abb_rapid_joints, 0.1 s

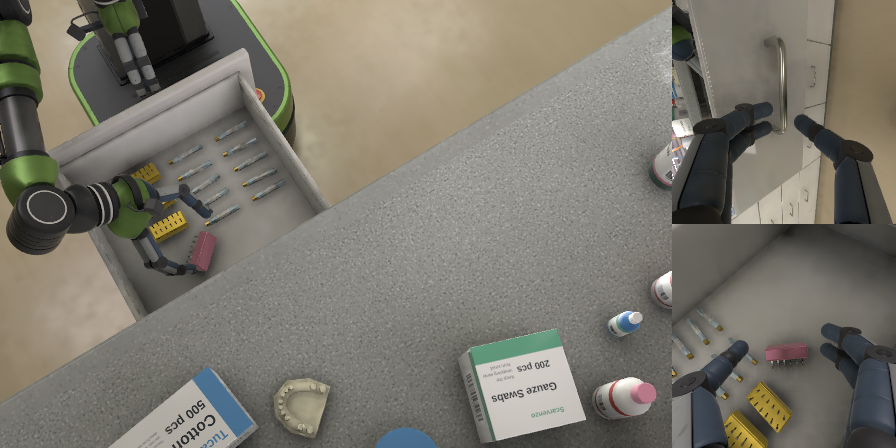R joints 14 11 80 55 -104 23, 588 -170 70, 52 47 -71, 68 -73 2, 78, tips 0 -48 145, 12 47 147, -12 47 147. L joints -72 -10 109 -11 -94 60, 310 -105 73, 78 -14 -61, -60 11 -79, 22, tips 0 20 145, 12 -20 146, -12 -20 146. Torso joints 567. Camera 989 -164 1102, -28 18 -94, 54 84 0
T_ROB_R: MoveAbsJ [13.5,10.8,80.2,55.3,-103.9,23.5], vmax, fine, tool0;
T_ROB_R: g_MoveTo 77.5;
T_ROB_R: Set_thumb [0.0,-47.7,145.3];
T_ROB_R: Set_index [11.5,46.9,146.6];
T_ROB_R: Set_middle [-11.5,46.8,146.7];
T_ROB_L: MoveAbsJ [-72.1,-9.8,109.1,-10.8,-93.6,60.5], vmax, fine, tool0;
T_ROB_L: g_MoveTo 22.5;
T_ROB_L: Set_thumb [0.0,19.6,144.8];
T_ROB_L: Set_index [11.5,-20.1,146.0];
T_ROB_L: Set_middle [-11.5,-19.9,146.0];
Set_torso [566.5];

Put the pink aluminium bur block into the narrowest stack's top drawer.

T_ROB_R: MoveAbsJ [13.5,11.5,74.3,54.4,-100.6,19.3], vmax, fine, tool0;
T_ROB_R: g_MoveTo 78.1;
T_ROB_R: Set_thumb [0.0,-48.0,145.3];
T_ROB_R: Set_index [11.5,47.3,146.5];
T_ROB_R: Set_middle [-11.5,46.6,146.5];
T_ROB_L: MoveAbsJ [-69.6,-8.6,105.8,-10.5,-91.0,58.5], vmax, fine, tool0;
T_ROB_L: g_MoveTo 6.8;
T_ROB_L: Set_thumb [0.0,8.6,140.8];
T_ROB_L: Set_index [11.5,-11.0,144.0];
T_ROB_L: Set_middle [-11.5,-11.9,144.0];
